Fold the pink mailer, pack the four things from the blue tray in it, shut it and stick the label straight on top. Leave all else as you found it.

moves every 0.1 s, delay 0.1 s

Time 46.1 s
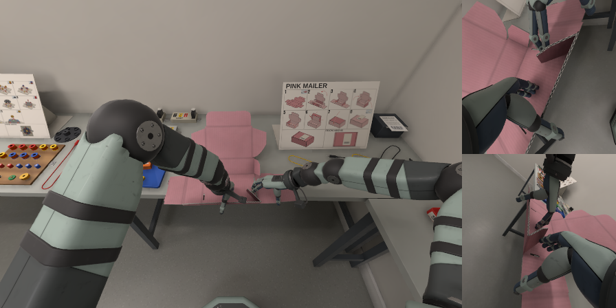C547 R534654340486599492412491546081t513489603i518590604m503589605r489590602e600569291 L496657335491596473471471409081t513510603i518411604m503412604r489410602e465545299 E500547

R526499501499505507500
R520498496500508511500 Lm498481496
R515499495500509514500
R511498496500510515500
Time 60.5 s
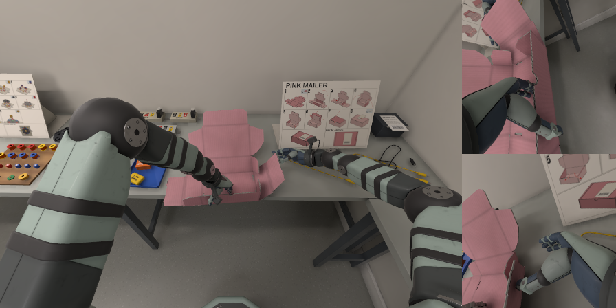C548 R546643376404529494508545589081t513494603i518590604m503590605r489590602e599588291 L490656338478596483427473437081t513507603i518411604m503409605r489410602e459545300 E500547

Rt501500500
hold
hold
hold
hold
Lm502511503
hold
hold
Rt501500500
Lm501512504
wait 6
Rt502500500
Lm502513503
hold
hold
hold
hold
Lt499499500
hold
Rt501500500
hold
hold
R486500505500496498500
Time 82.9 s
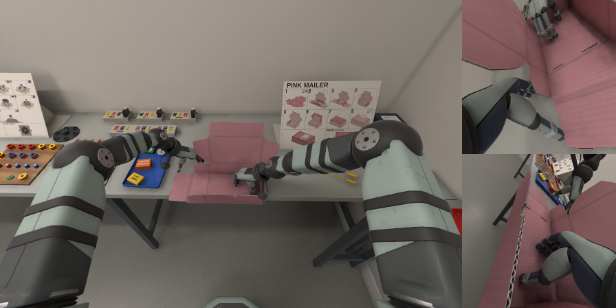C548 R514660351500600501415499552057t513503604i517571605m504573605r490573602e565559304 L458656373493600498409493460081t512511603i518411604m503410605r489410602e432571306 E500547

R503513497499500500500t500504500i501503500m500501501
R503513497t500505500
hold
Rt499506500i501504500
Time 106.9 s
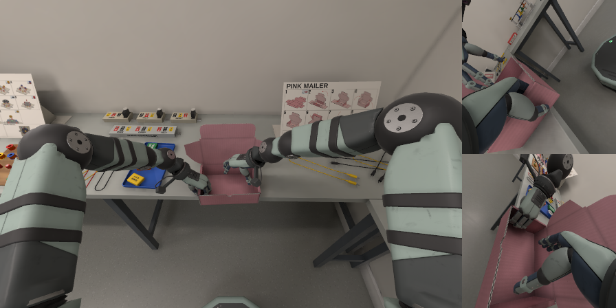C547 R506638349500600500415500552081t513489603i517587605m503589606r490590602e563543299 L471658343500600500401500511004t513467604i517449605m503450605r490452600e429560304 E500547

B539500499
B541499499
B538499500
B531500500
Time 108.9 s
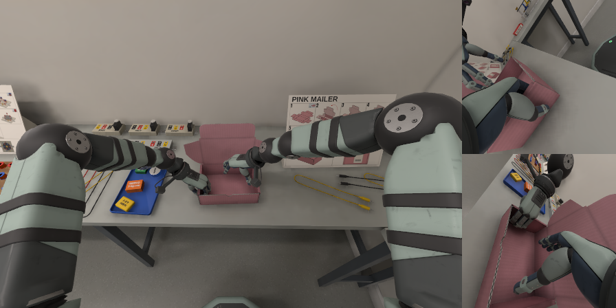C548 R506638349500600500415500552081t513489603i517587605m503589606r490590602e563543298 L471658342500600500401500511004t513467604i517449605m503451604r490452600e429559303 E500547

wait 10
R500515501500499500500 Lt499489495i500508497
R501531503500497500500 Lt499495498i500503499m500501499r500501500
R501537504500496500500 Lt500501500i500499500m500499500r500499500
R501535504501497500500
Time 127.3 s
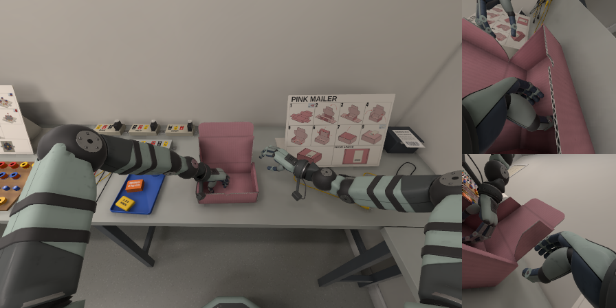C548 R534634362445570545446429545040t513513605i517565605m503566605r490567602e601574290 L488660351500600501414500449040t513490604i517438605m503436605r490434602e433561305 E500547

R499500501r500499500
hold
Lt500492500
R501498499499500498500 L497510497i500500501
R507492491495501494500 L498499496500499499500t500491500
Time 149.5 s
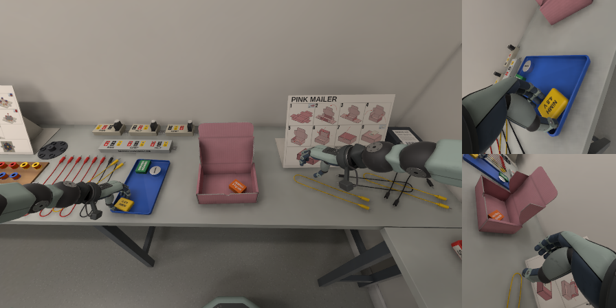C548 R563620343490599514439483578040t513513605i517565605m503566605r490566602e606536265 L401658336499600499458499409041t512495604i518441605m503442605r490444603e384557268 E500547

Lt501489500r500502500
L499505497t501488500m500501500
L499498498m500502500
L500489498i500503500
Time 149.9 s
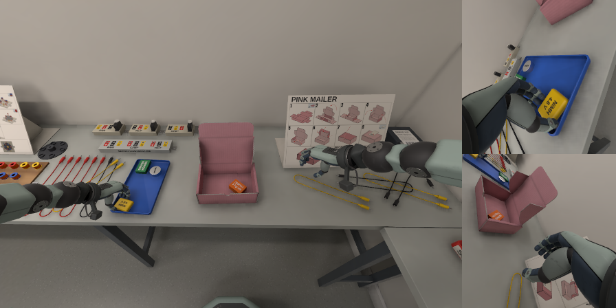C548 R563620343490599514439483578040t513513605i517565605m503566605r490566602e606536265 L401658336499600499458499409039t512495604i518442605m503444605r490447603e384557268 E500547

L500482498t500491500i500504500m500503500r500502500
L500480498t500493499i500502500m500499500r500494500
L501487498t500493499i500502499
Lt499498500i500496500m500496500
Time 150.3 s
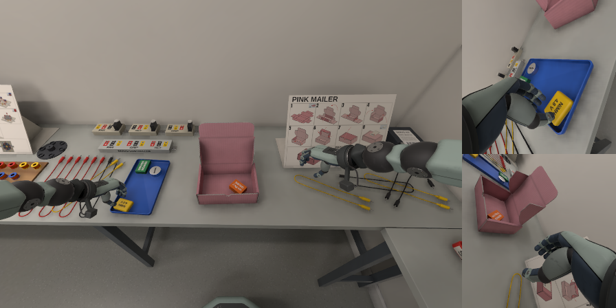C548 R563619342490599514439483578040t513513605i517565605m503566605r490566602e607536264 L401651335500600500458500409024t513482604i518446605m503446605r490447603e384553263 E500547

Li500495501m500497501
L500499500
hold
hold
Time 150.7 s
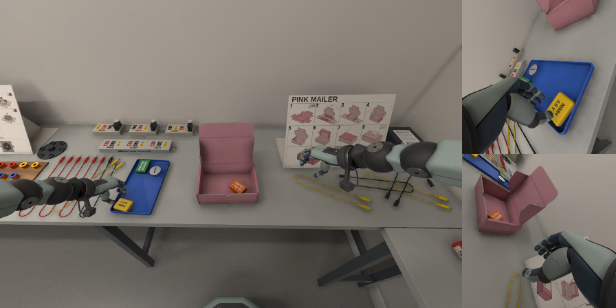C548 R563620342490599514439483578040t513513605i517565605m503566605r490566602e607536264 L401651335500600500458500409026t512480604i518442605m503442605r490441603e384553263 E500547

L501500499i500499500m500499500r500499500
L502501499500499500500t500504501i500496500m500495500r500496500
L502502499500498500500t500507501i500492500m500492500r500492500
L502503499t500510500i500490500m500490500r500490500
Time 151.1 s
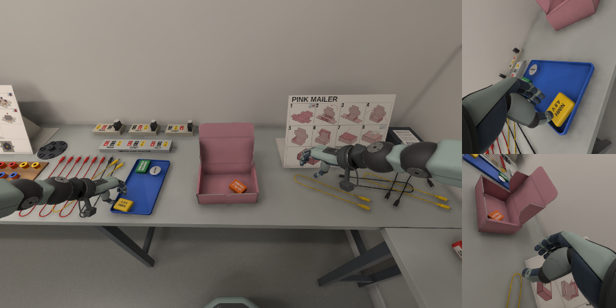C548 R563620342490599514439483578040t513513605i517565605m503566605r490566602e606536264 L402651335500600500458500409028t512481604i518440606m503440606r490440603e384553263 E500547

L502502499500499500500t500511500i500489500m500489500r500489499
L502502500500499500500t500511500i500490500m500490500r500490499
L502502499500499500500
L502502499500499500500
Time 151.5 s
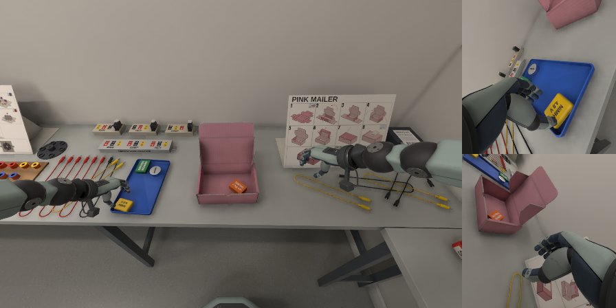C548 R563620342490599514439483578040t513513605i517565605m503566605r490566602e606536264 L402652335500600500460500408053t512493605i518428606m503428606r490427602e384554264 E500547

L502502499500498500500
L502502499
L502502499500499500500
L502502500501499500500
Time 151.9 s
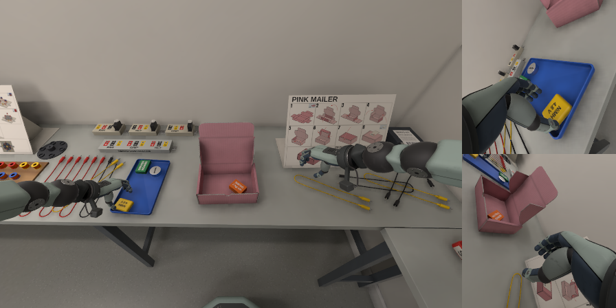C548 R563620342490599514439483578040t513513605i517565605m503566605r490566602e606536264 L403653335500600500462500407060t512497605i518425606m503424606r490424602e384554265 E500547

L501503499
L501505499500499500500
L501507499
L501508500
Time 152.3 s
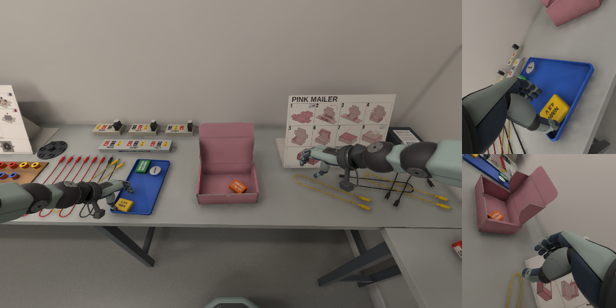C548 R563620342490599514439483578040t513513605i517565605m503566605r490566602e606536264 L404655335500600500463500407060t512497605i518425606m503424606r490424602e384555266 E500547

L502506502
L504503504
L505503506t501497500
L506503508t502495500
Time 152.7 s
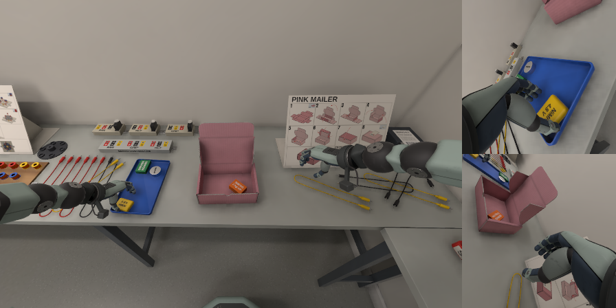C548 R563620342490599514439483578040t513513605i517565605m503566605r490566602e606536264 L404658337500600500463500407064t511501604i518425606m503424606r490424602e385557269 E500547

L506504508t502493501
L506503507t501496500
L503500503t500499500
L500500498
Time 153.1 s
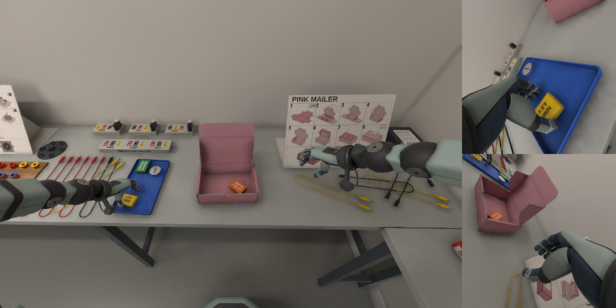C548 R563620342490599514439483578040t513513605i517565605m503566605r490566602e606536264 L407659340500600500464500407059t513496605i518425606m503424606r490424602e387558272 E500547

L499500496t500501500
hold
hold
hold
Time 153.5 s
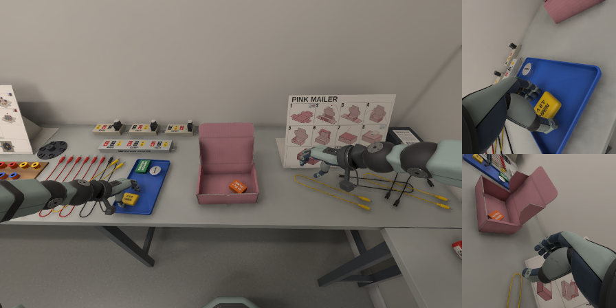C548 R563620342490599514439483578040t513513605i517565605m503566605r490566602e607536264 L407659340500600500464500407059t513496605i518425606m503424606r490424602e387558272 E500547

L500500498500495500500t500498500i500502500m500502500r500502500
L499500497500490500500t500495500m500501499
L499500496500489500500t500499500i500500499m500501500
L500500496500490500500t500498500i500500499m500501500
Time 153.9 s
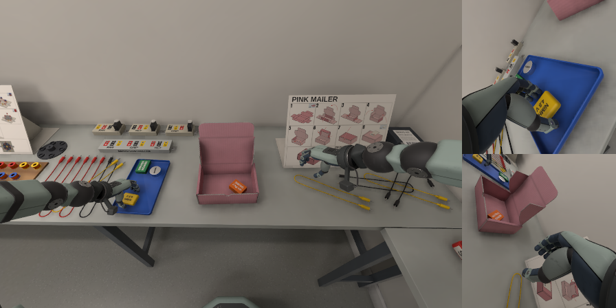C548 R563620342490599514439483578040t513513605i517565605m503566605r490566602e606536264 L407660339500600500471500404057t513495605i518426606m503426605r490425602e387558272 E500547

L500499498500494500500t500501500i500501500
hold
hold
Lt500499500i500502500m500502500r500502500
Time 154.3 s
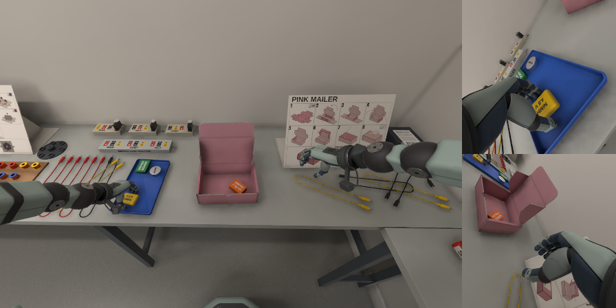C548 R563620342490599514439483578040t513513605i517565605m503566605r490566602e606536264 L406660339500600500480500402055t513494605i518427605m503426605r490426602e386558271 E500547

Lt500495500i500506500m500505500r500506500
Lt500491500i500509500m500508500r500509500
Lt500489500i500511500m500510500r500511500
Lt500489500i500510500m500511500r500511500
Lt500502500i500500499m500506500r500504500
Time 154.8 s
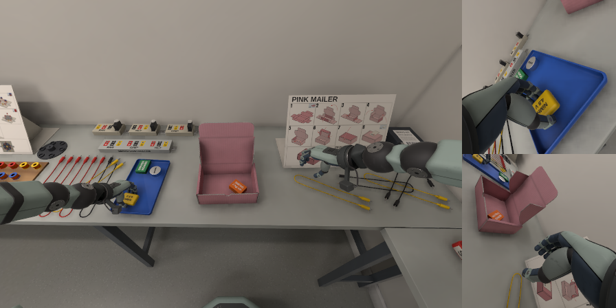C548 R563620342490599514439483578040t513513605i517565605m503566605r490566602e606536264 L406660339500600500480500402040t513487605i518435605m503434606r490435602e386558271 E500547

Lt500495499i500502499m500500499r500499500
Lt500486498i500505499m500500499r500501500
Lt501478496i500510499m501502499r500501500
Li500511498m501505498
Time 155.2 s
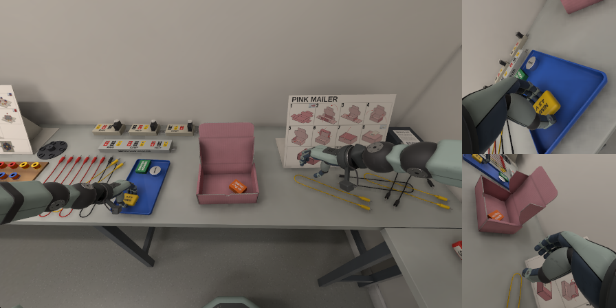C548 R563620342490599514439483578040t513513605i517565605m503566605r490566602e606536264 L406660339500600500480500402039t513488605i518437605m503436605r490437602e386558271 E500547

Lt501479495i499513497m500507498r500503499
hold
Lt500479495
Li500513498
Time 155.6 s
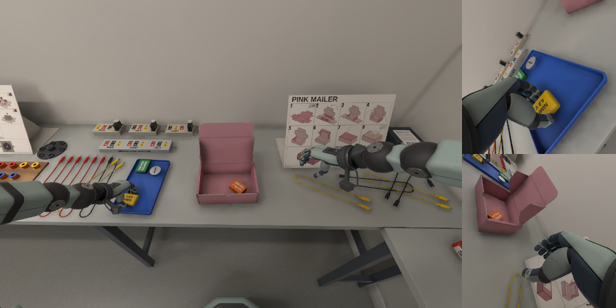C548 R563620342490599514439483578040t513513605i517565605m503566605r490566602e606536264 L406660339500600500480500402037t513486604i517437605m503437605r489437602e386558271 E500547

hold
L500498499
L500491499
L500482498
L501477499
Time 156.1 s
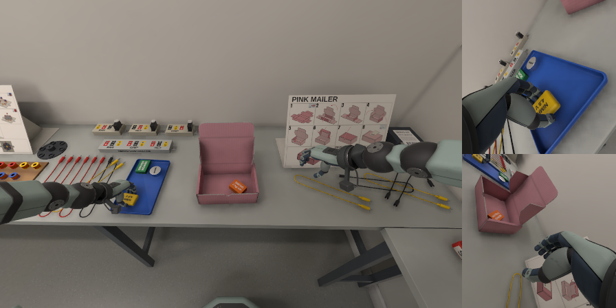C548 R563620342490599514439483578040t513513605i517565605m503566605r490566602e607536264 L406659339500600500480500402037t513486605i517437605m503437605r489437602e386557270 E500547

L501478499e499490491
L500487499
hold
L500499499
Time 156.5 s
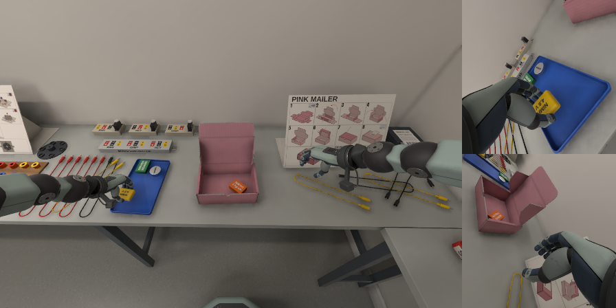C548 R563619342490599514439483578040t513513605i517565605m503566605r490566602e606536264 L406650339500600500480500402037t513486605i517437605m503437605r489437602e386552267 E500547

hold
L502496499
L509480499501502500500
L518465499501505501500
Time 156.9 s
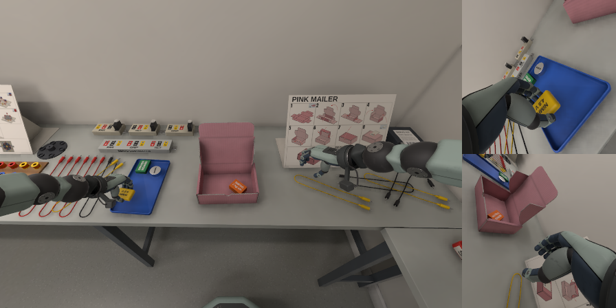C548 R563619342490599514439483578040t513513605i517565605m503566605r490566602e607536264 L407650338500600500480500402037t513486605i517437605m503437605r489437602e386552266 E500547

L533471497500511501500
L547484497499515500500
L554492499499517500500t499479495m501506499
L555494499500518500500
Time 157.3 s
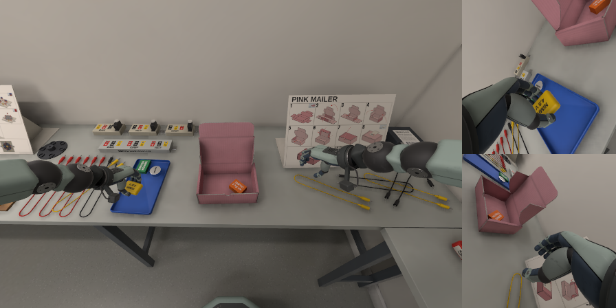C548 R563619342490599514439483578040t513513605i517565605m503566605r490566602e606536264 L420639338500600500466500406037t513486605i517437605m503437605r489437602e390544267 E500547

L554494498500517499500e518495521
L554494497500517499500e520496522
L554495497500516500500e525496524
L554497498500513500500
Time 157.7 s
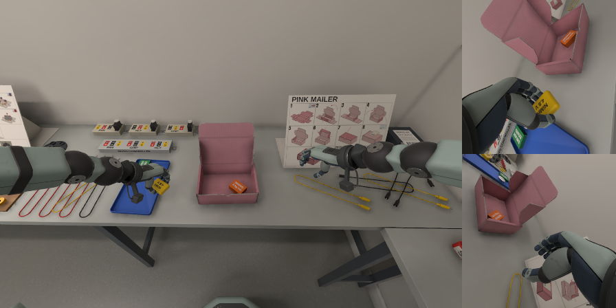C548 R563620342490599514439483578040t513513605i517565605m503566605r490566602e606536264 L444637338500600500442500419037t512486604i518437605m503437605r489437602e399541276 E500547

L554499500500509499500
L553500502
L551502510501501500500
L546505518501501500500
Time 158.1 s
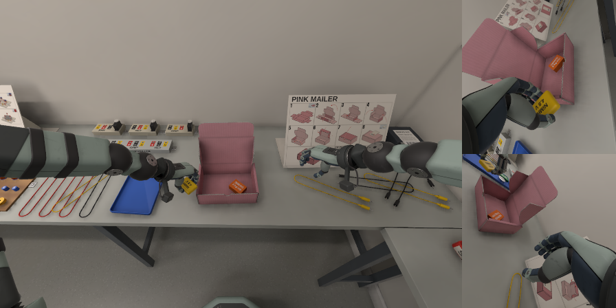C548 R563620342490599514439483578040t513513605i517565605m503566605r490566602e606536263 L468636338500600500431500427037t512486604i518437605m503437605r489437602e413539287 E500547

L537517522
L526530523
L514541517
L506545509
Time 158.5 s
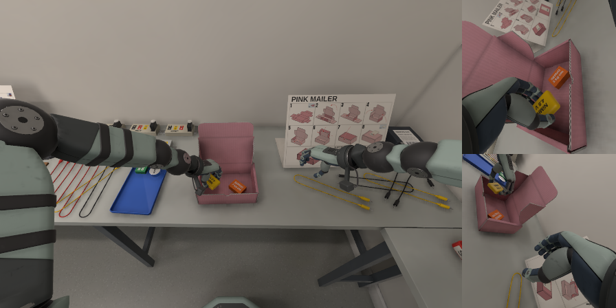C548 R563620342490599514440483578040t513513605i517565605m503566605r490566602e606536264 L484644347499600500431499428037t512486604i518437605m503437605r489437602e428546298 E500547

L501536503
L499520500t501484497i500510498m500504499r501502500
L499508499t500495500i500503500m500502500r500501500
L499502499t500501500i500499500m500499500r500499500
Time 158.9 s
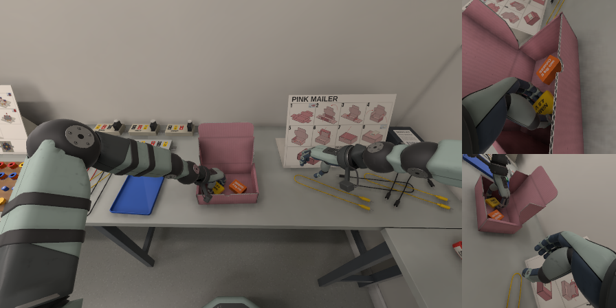C548 R563620342490599514439483578040t513513605i517565605m503566605r490566602e606536263 L486660350500600500431500428037t512486604i518437605m503437605r490436602e433558303 E500547

hold
Li500499500m500499500r500499500
Lt500500499i500499500m500498500r500499500
Lt500502500i500496500m500496500r500497500
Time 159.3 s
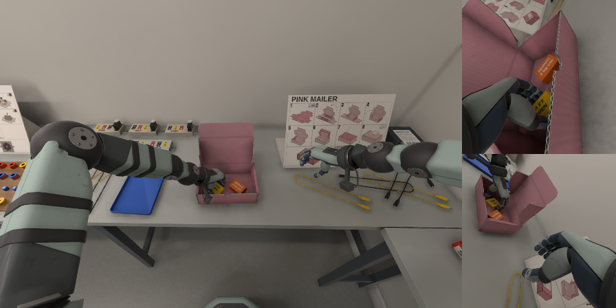C548 R563620342490599514440483578040t513513605i517565605m503566605r490566602e606536264 L487660350500600501431500428040t512489604i518436605m503436605r489435602e433559304 E500547

Lt500506500i500491500m500492500r500493500
Li500490500m500491500r500494500
Lt501502500
Li500495499m500495500
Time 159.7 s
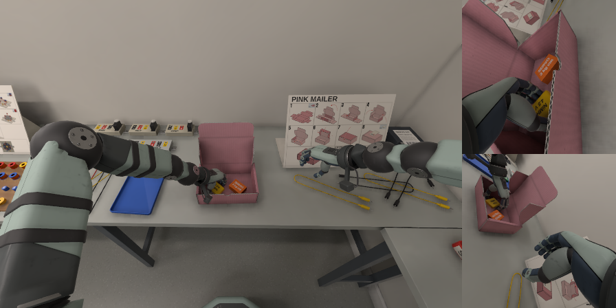C548 R563620342490599514439483578040t513513605i517565605m503566605r490566602e606536264 L486660350500600501431500428053t512494604i518428605m503429605r489429602e433559304 E500547

hold
Li500501500
Lt500499500i500503500m500498500
Lm500499500
L499497499i500502500
L499484499m500500501
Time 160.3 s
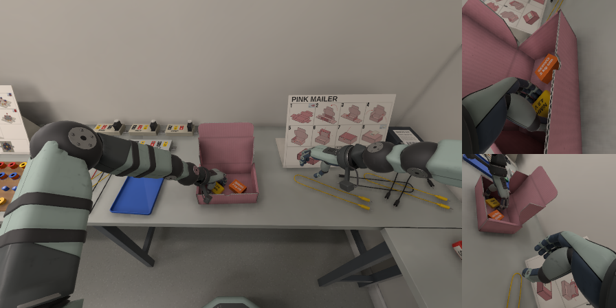C548 R563620342490599514439483578040t513513605i517565605m503566605r490566602e606536263 L486660350500600500431500428053t513493604i518428605m503426605r489429602e433559304 E500547

L498468498m500502500e492480492
L495457493m500503500
L491455487t500502500i500498500m500500499r500497500
L481463479t500506500i500495500m500496500r500494500
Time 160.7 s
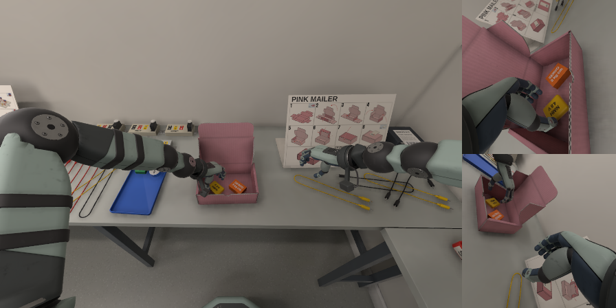C548 R563620342490599514439483578040t513513605i517565605m503566605r490566602e606536263 L485646348500600501431500428052t513493604i518428605m503428605r489429602e429550300 E500547

L471477473
L460486477t500504500
L453493485
L450497495499499500500m500499500
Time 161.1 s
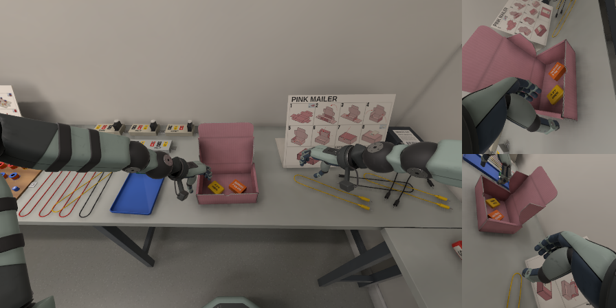C548 R563620342490599514439483578040t513513605i517565605m503566605r490566602e606536264 L471636339500600501431500428062t512498604i518424605m503424605r489423602e417539290 E500547

L450499506499498500500
L453501518500497500500e478511491
L459504526500496500500e486514499
L461506532500495501500
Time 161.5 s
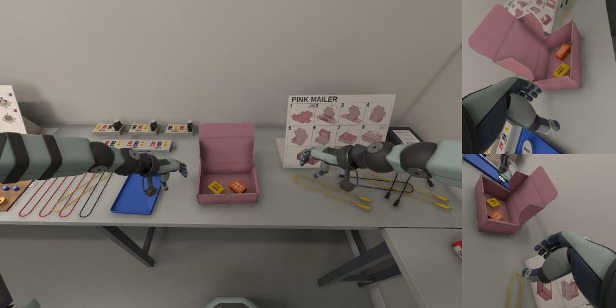C548 R563620342490599514439483578040t513513605i517565605m503566605r490566602e606536264 L451637344500600500433500426062t512498604i518424605m503423605r489423602e405541282 E500547

L463505534500495501500
L463505534500494500500
L464505533501494500500
L463505534501495500500
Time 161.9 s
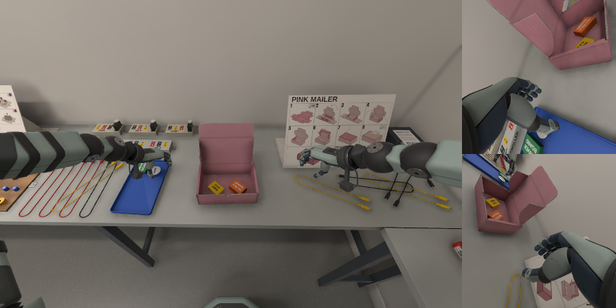C548 R563620342490599514439483578040t513513605i517565605m503566605r490566602e606536264 L434639359500600500440500420063t512498604i518424605m503423605r489423602e403547285 E500547

L466505531500495500500
L479503519
hold
L500498499
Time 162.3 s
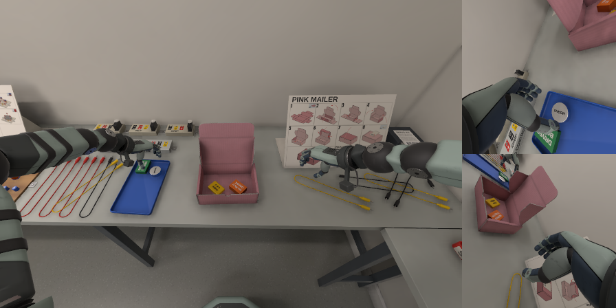C548 R563620342490599514439483578040t513513605i517565605m503566605r490566602e607536263 L423642369500600499444499417063t512498604i518424605m503423605r489423602e405555290 E500547

hold
L500502499t500499500m500501500r500501500
L498519500
L497535501
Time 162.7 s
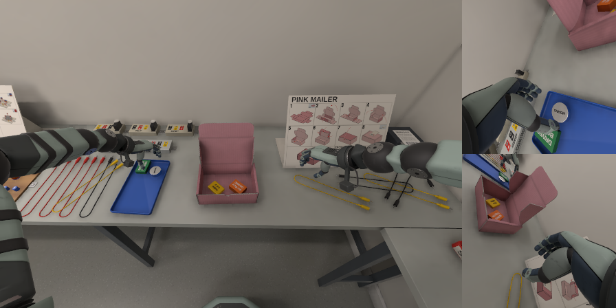C548 R563620342490599514440483578040t513513605i517565605m503566605r490566602e606536264 L422642370500600500444500417062t512498604i518424605m503423605r489423602e404556290 E500547

L497535500
L499525499
L500519498
L500515498
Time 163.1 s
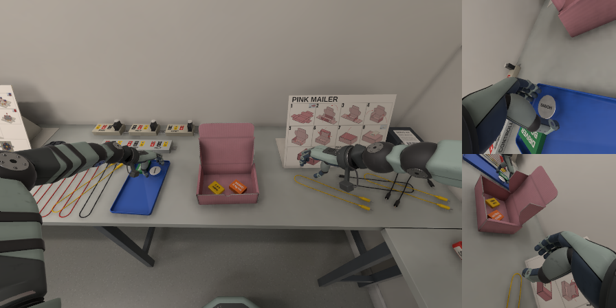C548 R563620342490599514439483578040t513513605i517565605m503566605r490566602e607536263 L421656370500600499444500417061t512498604i518424605m503424605r489424602e405565293 E500547

L501508499
hold
hold
Lt500498500i500503500m500502500r500502500
Lt500494500i500507500m500505500r500506500
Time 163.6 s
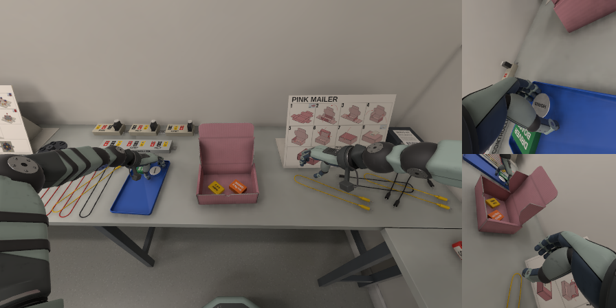C548 R563620342490599514439483578040t513513605i517565605m503566605r490566602e606536263 L422660370500600500444500417061t512498604i518424605m503424605r489424602e406569294 E500547

Lt500491500i500510500m500509500r500509500
Lt500489500i500511500m500510500r500511500
Lt500490500i500506500m500510500r500505500
Lt500496500i500505500m500505500r500505500
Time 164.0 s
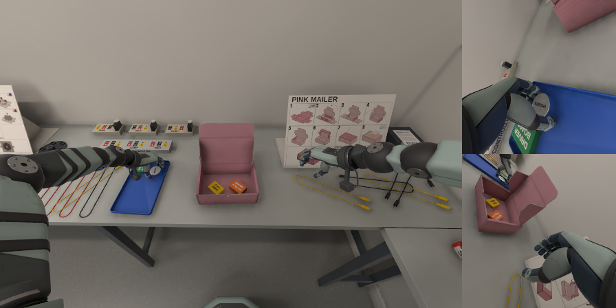C548 R563620342490599514439483578040t513513605i517565605m503566605r490566602e606536263 L421660370500600500444500417044t513490604i518433605m503432605r489432602e406568294 E500547

Lt500499500i500501500m500500499r500505500
Lt500492499i500505500m500501499
Lt501485498i500507499m500503499
Lt501483497i500509499m500505500
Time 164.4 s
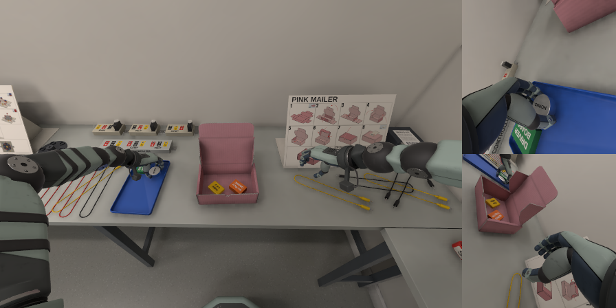C548 R563620342490599514439483578040t513513605i517565605m503566605r490566602e606536263 L421660370500600500444500417041t513488605i518435605m503434605r489439602e406568294 E500547

L500498498t501483497i499511498m500507499r500501500
L500491498r500502500
L500482499i499512498
L500477500t501483497i500511498
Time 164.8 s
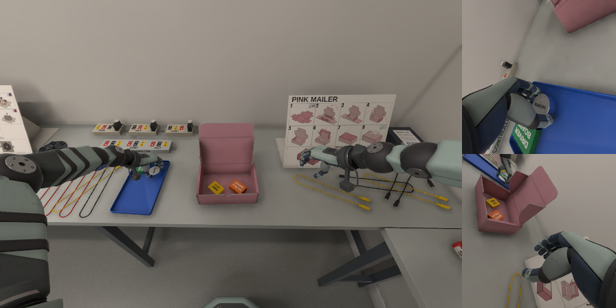C548 R563620342490599514439483578040t513513605i517565605m503566605r490566602e606536263 L421658370500600500444500417038t513486604i518436605m503435605r489440602e406567294 E500547

L500479499
L500487499
hold
hold
